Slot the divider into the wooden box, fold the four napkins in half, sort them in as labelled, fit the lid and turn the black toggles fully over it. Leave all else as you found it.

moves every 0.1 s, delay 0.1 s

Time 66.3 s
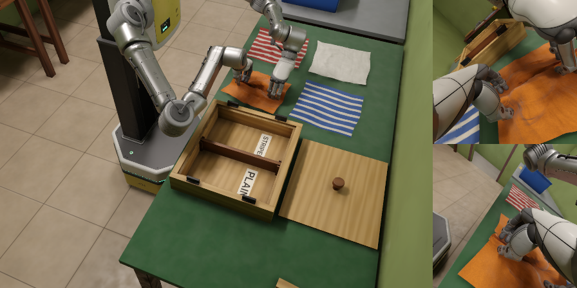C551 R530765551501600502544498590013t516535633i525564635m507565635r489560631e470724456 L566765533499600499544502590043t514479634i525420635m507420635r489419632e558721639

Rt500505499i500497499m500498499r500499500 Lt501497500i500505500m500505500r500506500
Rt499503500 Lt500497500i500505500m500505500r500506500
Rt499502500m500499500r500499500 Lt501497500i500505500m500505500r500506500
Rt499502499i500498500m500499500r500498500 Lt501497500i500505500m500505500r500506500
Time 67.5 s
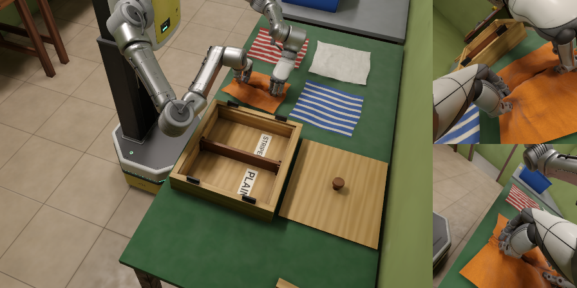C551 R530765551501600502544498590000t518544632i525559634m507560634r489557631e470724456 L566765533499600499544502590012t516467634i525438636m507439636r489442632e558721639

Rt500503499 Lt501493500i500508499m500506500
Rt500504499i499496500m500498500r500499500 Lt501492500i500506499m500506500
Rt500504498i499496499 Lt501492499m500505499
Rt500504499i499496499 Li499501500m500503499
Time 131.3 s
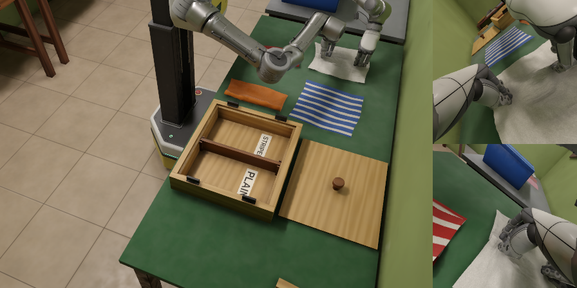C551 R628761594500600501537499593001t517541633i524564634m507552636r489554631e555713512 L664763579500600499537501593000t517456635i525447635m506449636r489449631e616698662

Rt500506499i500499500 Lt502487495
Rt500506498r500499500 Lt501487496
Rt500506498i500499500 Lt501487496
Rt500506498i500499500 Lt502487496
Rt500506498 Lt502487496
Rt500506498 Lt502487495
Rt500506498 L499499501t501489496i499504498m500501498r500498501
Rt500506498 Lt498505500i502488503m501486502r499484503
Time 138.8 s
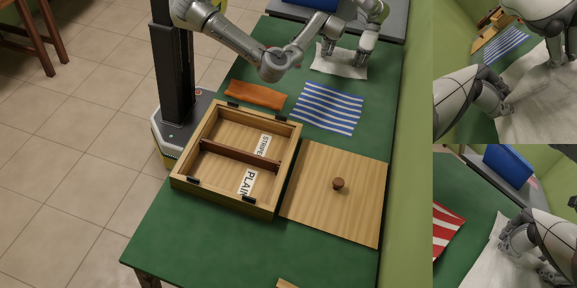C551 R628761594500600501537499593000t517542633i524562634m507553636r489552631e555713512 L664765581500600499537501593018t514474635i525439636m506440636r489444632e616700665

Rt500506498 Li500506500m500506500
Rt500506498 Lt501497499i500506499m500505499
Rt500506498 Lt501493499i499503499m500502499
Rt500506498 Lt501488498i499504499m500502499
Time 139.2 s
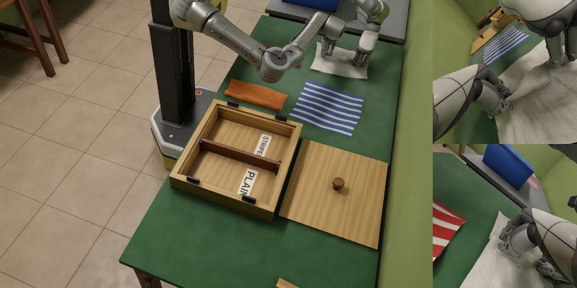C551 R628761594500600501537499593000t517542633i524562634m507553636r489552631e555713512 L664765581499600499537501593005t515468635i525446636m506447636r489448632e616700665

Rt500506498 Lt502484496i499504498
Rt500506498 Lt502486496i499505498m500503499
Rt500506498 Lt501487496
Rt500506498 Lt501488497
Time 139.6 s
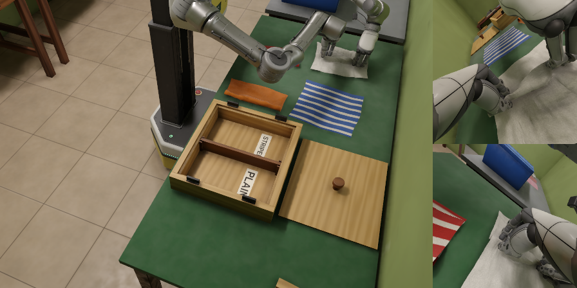C551 R628761594500600501537499593000t517542633i524562634m507553636r489552631e555713512 L664765581499600499537501593000t516464634i525448635m506448635r489449632e616700665

Rt500506498 Lt501488497
Rt500506498 Lt501488497
Rt500506498 Lt501488496
Rt500506498 Lt501488496
Rt500506498 Lt501488497
Rt500506498 Lt501488497
Rt500506498 Lt501488497
Rt500506498 Lt501488496i499506498
Rt500506498 Lt501488496
Rt500506498 Lt501488497m500504498
Rt500506498 Lt501487497
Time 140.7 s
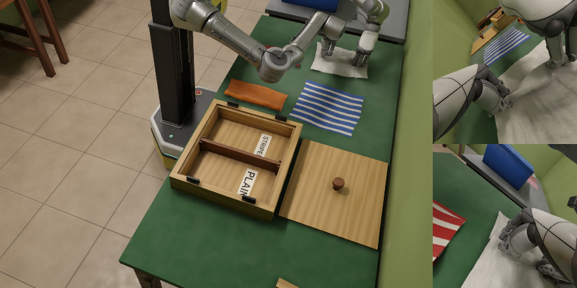C551 R628761594500600501537499593000t517542633i524562634m507553636r489552631e555713512 L664765581499600499537501593000t516463635i525448635m507448636r489449632e616700665

Rt500506498 Lt501487497m499505498
Rt500506498 Lt501487496
Rt500506498 Lt501487496i498507497
Rt500506498 Lt501487496
Rt500506498 Lt501487496
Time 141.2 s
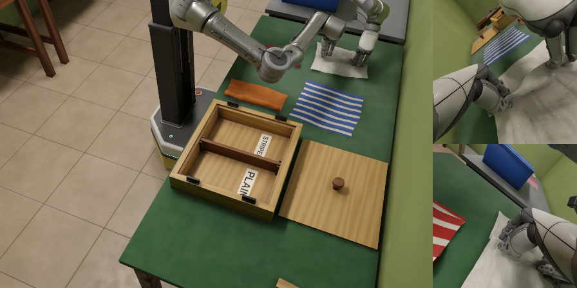C551 R628761594500600501537499593000t517542633i524562634m507553636r489552631e555713512 L664765581499600499537501593000t516463635i526448635m506448636r489449632e616700665

Rt500506498 Lt501487496
Rt500506498 Lt501487496
Rt500506498 Lt501487497
Rt500506498 Lt501487497
Rt500506498 Lt501487496
Rt500506498 Lt501487496
Rt500506498 Lt501487496
Rt500506498 Lt501487496
Rt500506498 Lt501487496
Rt500506498 Lt501487496
Rt500506498 Lt501487496
R499499500t500506498 L499499500t501487496
R499498501t500506498 L499497500t501487496
R499497502t500506498 L499493501501500500500t501487496
R499495502t500506498 L499489501t501487496
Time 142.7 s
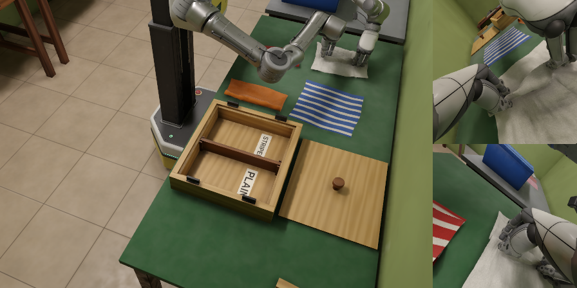C551 R628761594500600501537499593000t517542633i524562634m507553636r489552631e555713512 L664764581499600499537501593000t516463635i526447635m506447636r489449632e616700665

R499493503499500500500t500506498 L499485502501500499500t501487496
R500492504t500506498 L499484503t501487496
R501490505t500506498 L500485504t501487496e501490499
R501489506t500506498 L501485505t501487496
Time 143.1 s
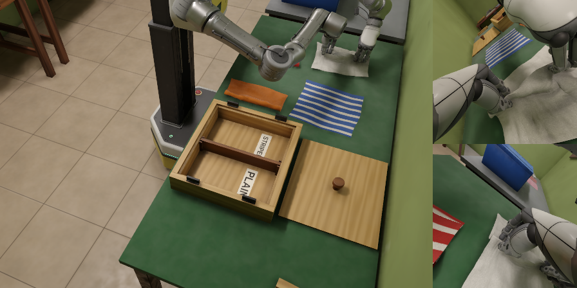C551 R629758595500600500537500593000t517542633i524562634m507553636r489552631e556712513 L664759582500600500537500593000t516463635i526447635m506447636r489449632e616697666

R501487507t500506498 L501484506t501487496
R501486507t500506498 L501485507t501487496
R502485508t500506498 L502485508t501487496
R502485508t500506498 L502486508t501487496
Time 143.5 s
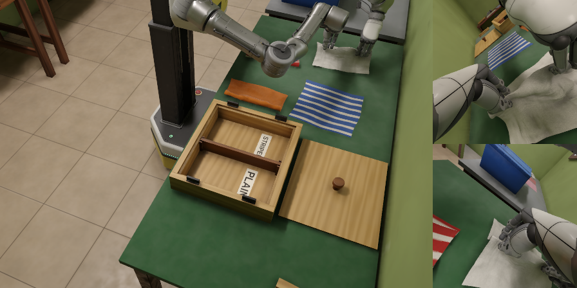C551 R630753598500600500537500593000t517542633i524562634m507553636r489552631e558709515 L665753585500600500537500593000t516463635i526447635m506447636r489449632e617693669

R502485508t500506498 L502486508t501487496
R501485507t500506498 L501485507t501487496
R501485507t500506498 L501484507t501487496
R501486507t500506498 L501485507t501487496
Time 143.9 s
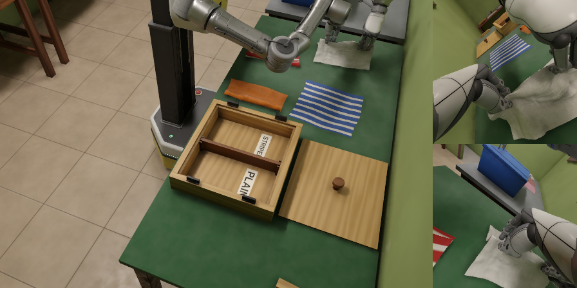C551 R631747602500600500537500593000t517542633i524562634m507553636r489552631e560705518 L667747588500600500537500593000t516463635i526447635m506447636r489449632e617690671

R502486507t500506498 L501485506t501487496
R502485506t500506498 L501485506t501487496
R501485506t500506498 L501485506t501487496
R501485506t500506498e505489505 L501485506t501487496
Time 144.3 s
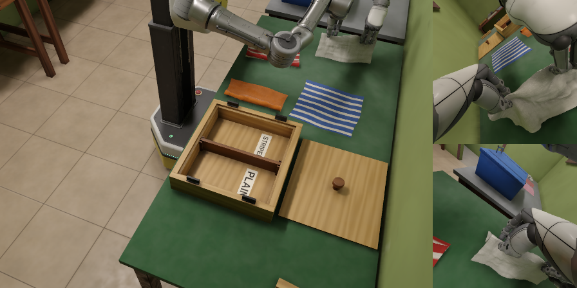C551 R632741605500600500537500593000t517542633i524562634m507553636r489552631e563702520 L668741591500600500537500593000t516463635i526447635m506447636r489449632e617687673

R501485506t500506498 L501485506t501487496e501490497
R501486505t500506498 L500486505t501487496e500490499
R500488504t500506498 L500488504t501487496e500496497
R500491503t500506498 L499491503t501487496e500498497
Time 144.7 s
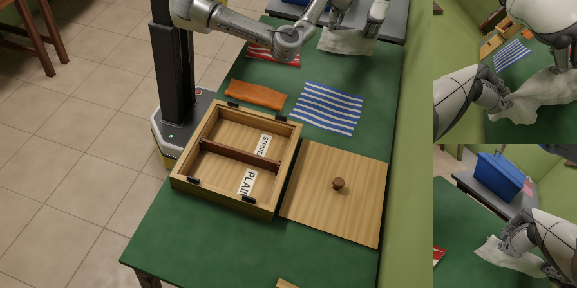C551 R633735608500600500537500593000t517542633i524562634m507553636r489552631e565697522 L669735594500600500537500593000t516463635i526447635m506447636r489449632e618683675

R500494502t500506498 L499494502t501487496
R499497501t500506498 L499496501t501487496
R499497500t500506498 Lt501487496
Rt500506498 Lt501487496
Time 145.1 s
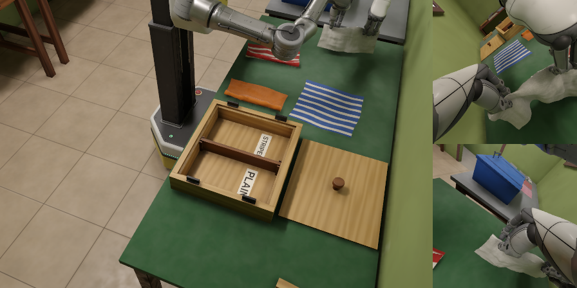C551 R634733609500600500537500593000t517542633i524562634m507553636r489552631e565696523 L669733595500600500537500593000t516463635i526447635m506447636r489449632e618682676

Rt500506498 Lt501487496
Rt500506498 Lt501487496
Rt500506498 Lt501487496
Rt500506498 Lt501487496
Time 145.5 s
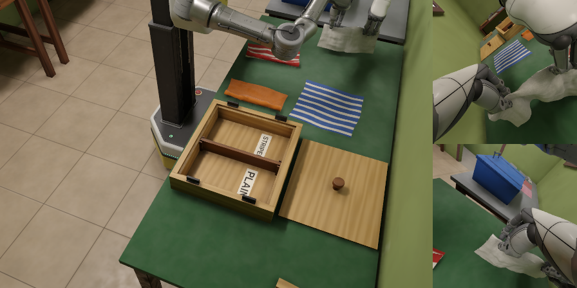C551 R634733609500600500537500593000t517542633i524562634m507553636r489552631e565696523 L669733595500600500537500593000t516463635i526447635m506447636r489449632e618682676

Rt500506498 Lt501487496
Rt500506498 Lt501487496
Rt500506498 Lt501487496
Rt500506498 Lt501487496
Rt500506498 L498499499t501487496
R498499498t500506498 L498499498t501487496
R497500496t500506498 L497500496t501487496
R496502493t500506498 L496501493t501487496
R495503490t500506498 L494503490t501487496
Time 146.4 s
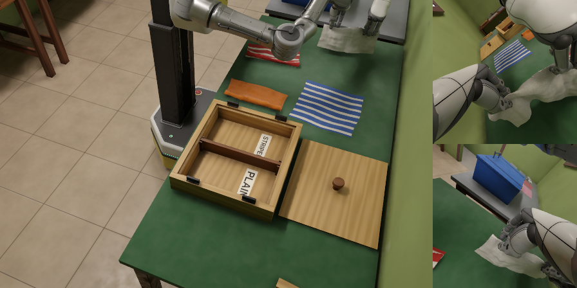C551 R634733608500600500537500593000t517542633i524562634m507553636r489552631e565696523 L669733594500600500537500593000t516463635i526447635m506447636r489449632e618682675

R494504488t500506498 L494504488t501487496
R493505487t500506498 L493505487t501487496
R492506486t500506498 L493506487t501487496
R493507486t500506498 L493507486t501487496
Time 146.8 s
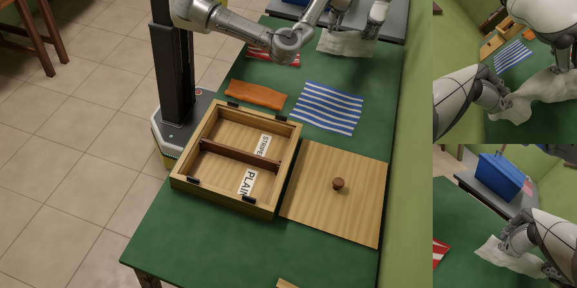C551 R632735603500600500537500593000t517542633i524562634m507553636r489552631e563698518 L667735589500600500537500593000t516463635i526447635m506447636r489449632e618683672

R493508487t500506498 L494507487t501487496
R493509487t500506498 L494508488t501487496
R494509488t500506498 L494509488t501487496
R494510489t500506498 L494510488t501487496
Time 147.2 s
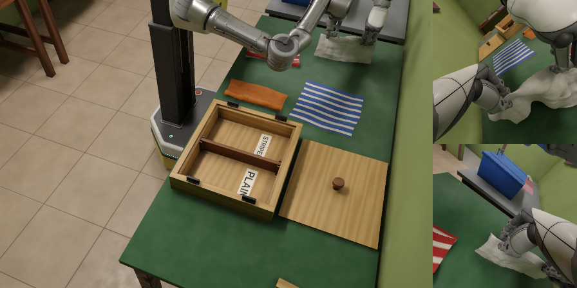C551 R629739598500600500537500593000t517542633i524562634m507553636r489552631e559701513 L665739584500600500537500593000t516463635i526447635m506447636r489449632e618686669

R494510489t500506498 L494510488t501487496
R494510489t500506498 L494511488t501487496
R494511488t500506498 L494511489t501487496
R494511488t500506498 L494511489t501487496
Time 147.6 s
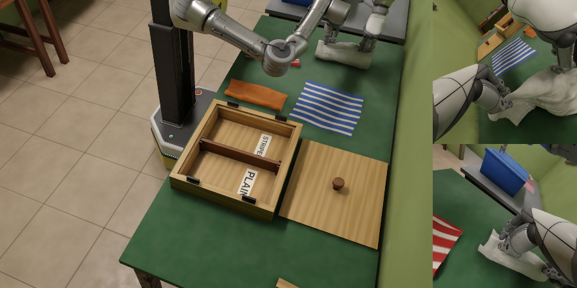C551 R627744593500600500537500593000t517542633i524562634m507553636r489552631e556704509 L663744578500600500537500593000t516463635i526447635m506447636r489449632e617688665

R494510489t500506498 L494510489t501487496
R494510489t500506498 L494510489t501487496e498503487
R494510489t500506498 L494510489t501487496
R494511489t500506498 L495509489t501487496
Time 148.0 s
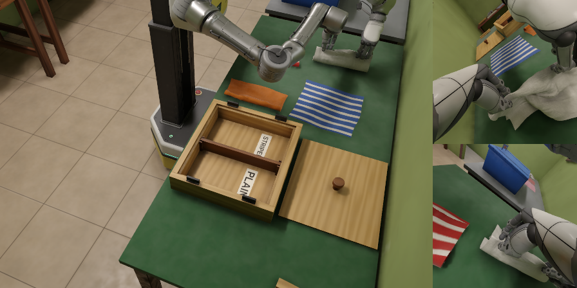C551 R625749588500600500537500593000t517542633i524562634m507553636r489552631e553707506 L661749573500600500537500593000t516463635i526447635m506447636r489449632e617691661

R494511489t500506498 L495511489t501487496
R494510489t500506498 L494510489t501487496
R494510488t500506498 L494510489t501487496
R494510489t500506498 L494509488t501487496
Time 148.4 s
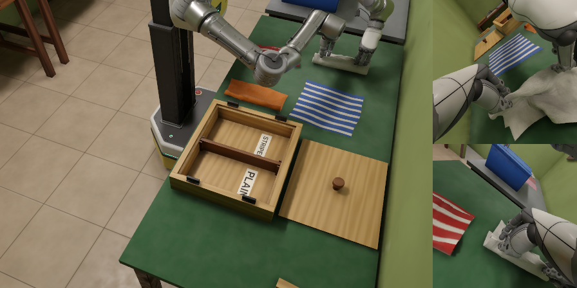C551 R623754583500600500537500593000t517542633i524562634m507553636r489552631e549710502 L659754568500600500537500593000t516463635i526447635m506447636r489449632e616693657

R494509489t500506498 L494509488t501487496
R494509488t500506498 L494508488t501487496
R494508487t500506498 L493508488t501487496
R493507487t500506498 L494507488t501487496
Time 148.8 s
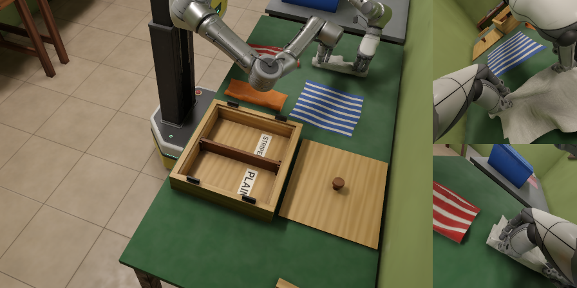C551 R621758578500600500537500593000t517542633i524562634m507553636r489552631e545712499 L657758563500600500537500593000t516462635i526447635m506447636r489449632e615696652

R493507488t500506498 L494507488t501487496
R494506489t500506498 L494506488t501487496
R495505490t500506498 L494505490t501487496
R495504492t500506498 L496503493t501487496
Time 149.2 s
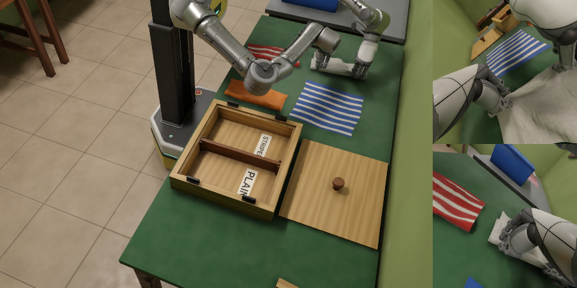C551 R618762572500600500537500593000t517542633i524562634m507553636r489552631e541714496 L655762557500600500537500593000t516462635i526447635m506447636r489449632e613698647

R496502495t500506498e497499497 L497501496t501487496
R498500498t500506498e498498498 L497500498t501487496
Rt500506498e500499500 L498499500t501487496
R499500501500501500500t500506498 Lt501487496
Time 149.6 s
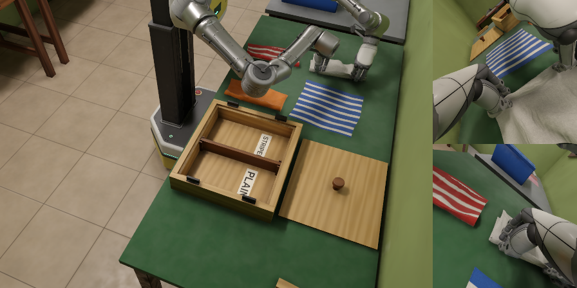C551 R617763569500600500537500593000t517542633i524562634m507553636r489552631e539713494 L654763555500600500537500593000t516462635i526447635m506447636r489449632e613699644

Rt500506498 Lt501487496
R499499500t500506498 Lt501487496
Rt500506498 Lt501487496
Rt500506498 Lt501487496
R499499501t500506498 L499499502t501487496
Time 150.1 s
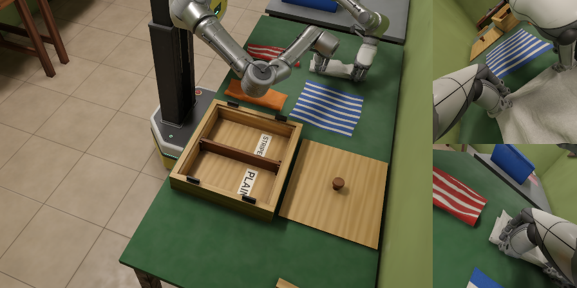C551 R617763569500600500537500593000t517542633i524562634m507553636r489552631e539714494 L654763555500600500537500593000t516462635i526447635m506447636r489449632e613699644

Rt500506498 Lt501487496
Rt500506498 Lt501487496
R499499501t500506498 Lt501487496
Rt500506498 Lt501487496
R499499501t500506498 Lt501487496
Rt500503499i500502500m500500498r500503501 Lt501487496
Rt499494500i501507501m500511499r500513501 Lt501487496
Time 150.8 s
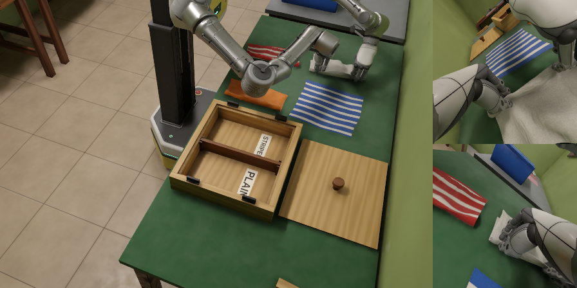C551 R617763570500600500537500593000t517542633i524562634m507553636r489552631e539714494 L654763555500600500537500593000t516462635i526447635m506447636r489449632e613699644

Rt498487501i501510501m500519499r500516500 Lt501487496
Rt498486501i501509501m500518500r500519500 Lt501487496
Rr500511500 Lt501487496
Ri500502500 Lt501487496
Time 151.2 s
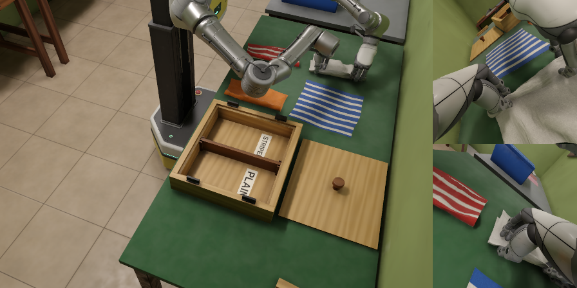C551 R617763570500600500537500593026t515530634i525573635m507572635r489572632e539714494 L654763555500600500537500593000t516462635i526447635m506447636r489449632e613699644

Lt501487496
Lt501487496
Lt501487496
Lt501487496
Lt501487496
Lt501487496
Lt501487496
R499498501 Lt501487496
R499496501 Lt501487496
R499492501 Lt501487496
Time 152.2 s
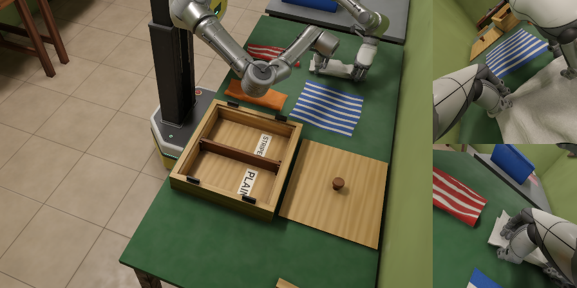C551 R617763570500600500537500593030t515528634i525574635m507574635r489574632e539713494 L654763555500600500537500593000t516462635i526447635m506447636r489449632e613699644

R500489501500499499500 Lt501487496
R500488502 Lt501487496
R500489503 Lt501487496
R501493506 Lt501487496
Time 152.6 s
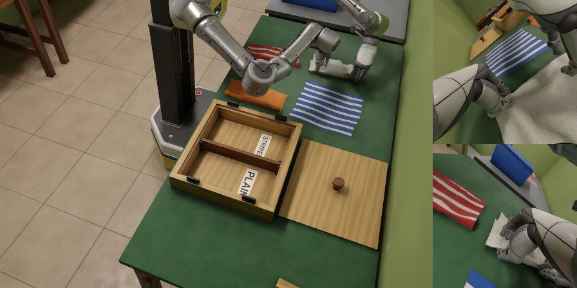C551 R617759570501600500537499593030t515528634i525574635m507574635r489574632e540712494 L654763555500600500537500593000t516462635i526447635m506447636r489449632e613699644

R502497509 Lt501487496
R503500513 Lt501487496
R504501516 Lt501487496
R504501517 Lt501487496
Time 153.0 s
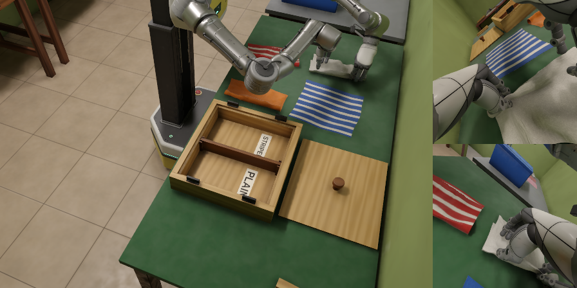C551 R619758573501600500537499593030t515528634i525574635m507574635r489574632e542711496 L654763555500600500537500593000t516462635i526447635m506447636r489449632e613699644

R504501518 Lt501487496
R503502517 Lt501487496
R502504515 Lt501487496
R502506513 Lt501487496
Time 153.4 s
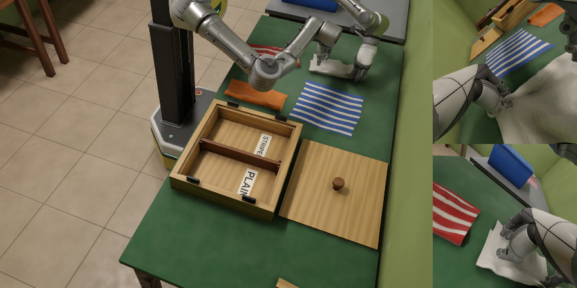C551 R621759581501600500537500593030t515528634i525574635m507574635r489574632e546712500 L654763555500600500537500593000t516462635i526447635m506447636r489449632e613699644

R502508512 Lt501487496
R501509508 Lt501487496
R499508503500500500500 Lt501487496
R499506501 L498498501t501487496
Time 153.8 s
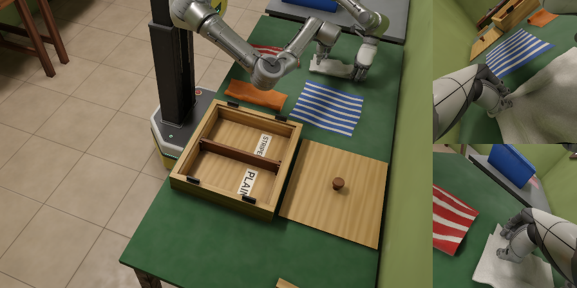C551 R622762585501600500537500593030t515528634i525574635m507574635r489574632e548715504 L654763555500600500537500593000t516462635i526447635m506447636r489449632e613699644

R499504500 Lt501487496
Lt501487496
Lt501487496
Lt501487496
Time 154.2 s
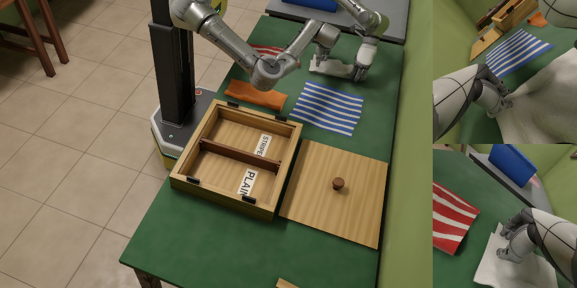C551 R622764585501600500537500593030t515528634i525574635m507574635r489574632e548716504 L654763555500600500537500593000t516462635i526447635m506447636r489449632e613699645

Lt501487496
Lt501487496
Lt501487496
R498499499t500500501 Lt501487496
R498499498 Lt501487496
R497499496 Lt501487496
R497500494t500499500 Lt501487496
R496500493t500498500 Lt501487496
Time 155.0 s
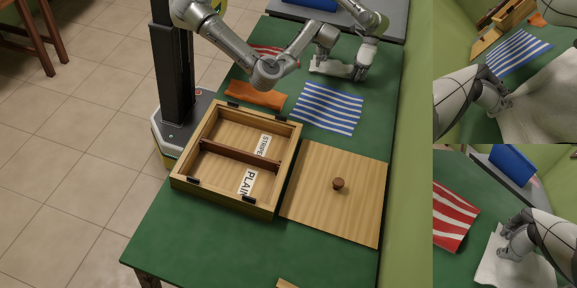C551 R621764584501600500537500593029t515529635i525574635m507574635r489574632e547716504 L654763555500600500537500593000t516462635i526447635m506447636r489449632e613699645

R496500492 Lt501487496
R496500492 Lt501487496
R496499493t500497500 Lt501487496
R497499494 Lt501487496
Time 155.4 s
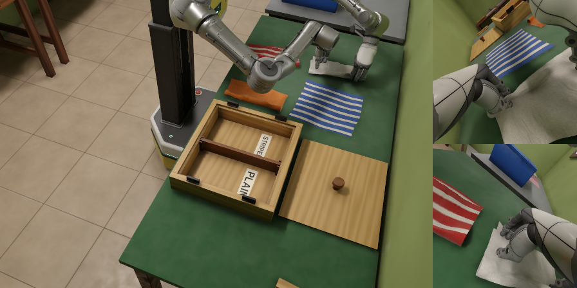C551 R620764581501600500536500593029t515529634i525574635m507574635r489574632e545716501 L654763555500600500537500593000t516462635i526447635m506447636r489449632e613699645

R498500496 Lt501487496
R498500498 Lt501487496
Lt501487496
L499499501t501487496
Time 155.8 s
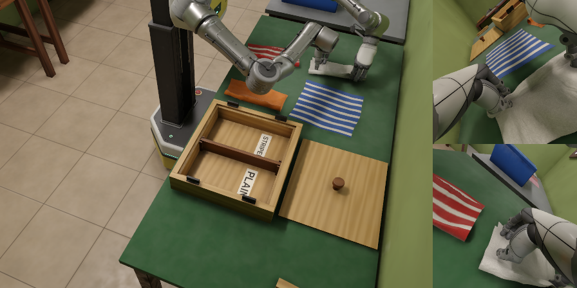C551 R619764579501600500537500593031t515527634i525574635m507574635r489574632e544716500 L654763555500600500537500593000t516462635i526447635m506447636r489449632e613699645

Lt501487496
Lt501487496
Rt500499500 Lt501487496
R498499499i499499500 Lt501492497i498502499m500500498r500496500
R498499498 Lt499502499i500490501m501488500r500487501
R498500497 Lt498510499i500480501m501477501r500474502
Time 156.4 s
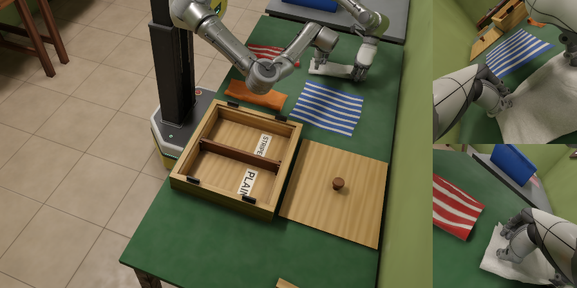C551 R619764579501600500537500593031t515527634i525574635m507574635r489574632e544716500 L654763555500600500537500593000t516462634i525447635m506446636r489446632e613699644

R497500496t500501500 Lt498513500i500479500m500482500r500481500
R496499494 Lm500489499r500489498
R496499494
R497500495
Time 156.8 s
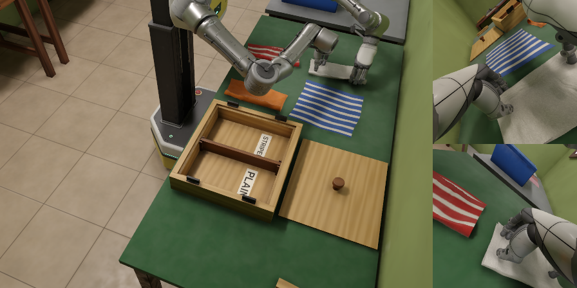C551 R618764576501600500537500593030t515528634i524573635m507574635r489574632e542716498 L654763555500600500537500593032t515473634i525425635m507425635r489424631e613699644

R498500497i501500500
R498499499
hold
hold
hold
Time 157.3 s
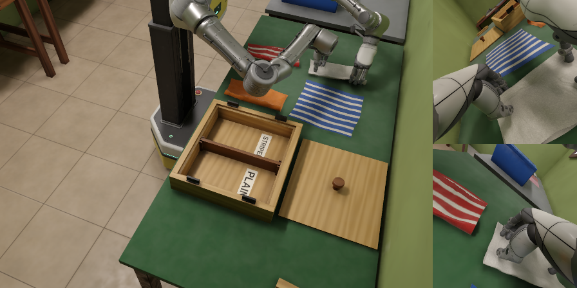C551 R617764575501600500537500593029t515528634i525574635m507574635r489574632e541715497 L654763555500600500537500593034t515474634i525424635m507424635r489423631e613699644

hold
R499497501 L498496501
R499493501 L498493501
R499487500499500500500 L499488501
R499481500 L499483501
R499476501e506484499 L498478501e502487500
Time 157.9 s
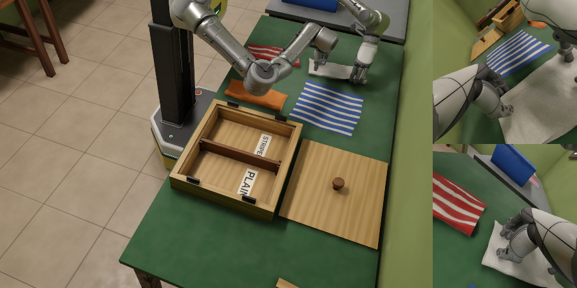C551 R617762575501600500537500593030t515528634i525573635m507574635r489574632e542714497 L654761555500600500537500593034t515474634i525424635m507424635r489423631e613697645

R500472501 L498474501
R500471502500501501500 L499472505
R500471504 L499472508499501500500
R501472506500502500500 L500472514499503500500
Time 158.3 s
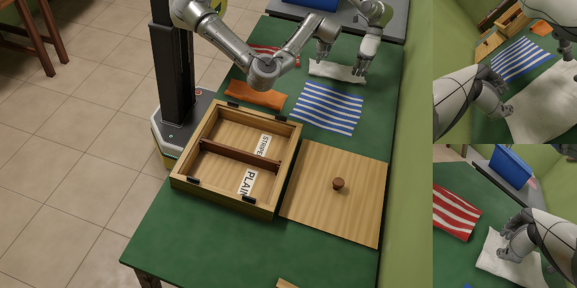C551 R618751575500600499537500593030t515528634i525573635m507574635r489574632e544707495 L654751556500600500537500593034t515474634i525424635m507424635r489423631e615691648

R502474508500503500500 L500474518499504500500
R502479508500504500500 L500478518499503500500
R501483507 L499483516500503501500
R500489505501502499500 L499488512500502501500e501492504
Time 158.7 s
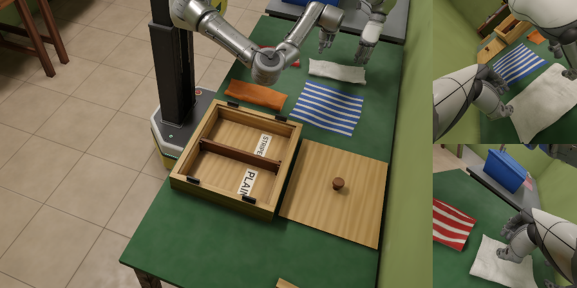C551 R619740578500600499541501591030t515528634i525573635m507574635r489574632e546701496 L655740562501600498541501591034t515474634i525424635m507424635r489423631e616687655

R500493503 L499492507e501494500
R499497502500501500500 L499496503500501500500
R499498501
hold
